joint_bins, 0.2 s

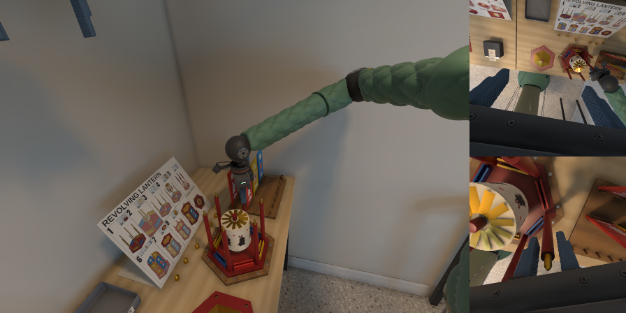R joints 61 71 -83 116 72 -76 14, 622 -423 178, 0 0 -100, 53 -85 0, 27. L joints 120 20 -94 89 -62 97 -110, 737 -65 747, 0 0 -100, 0 -100 0, 110. Torso joints 872. Base. Camera 350 162 710, 39 -79 -48, -92 -39 -9

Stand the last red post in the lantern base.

128 128 128 128 128 128 128 70 128 128 128 128 128 128 128 255 128 128 128 128
